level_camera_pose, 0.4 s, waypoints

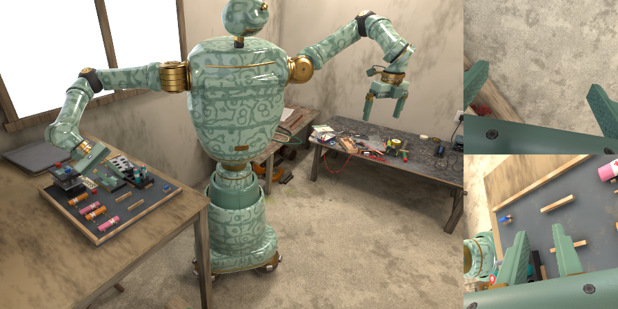R -377 527 747, 69 72 -9, -58 47 -67, 27. L 522 377 912, 0 100 0, 98 0 20, 110. Base. Camera 629, 0 50 86, 100 0 0
R406632437569572491442547433027 L631594478500600500598500520110 B500500500

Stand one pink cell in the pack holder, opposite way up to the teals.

R403635420543590501410543498027
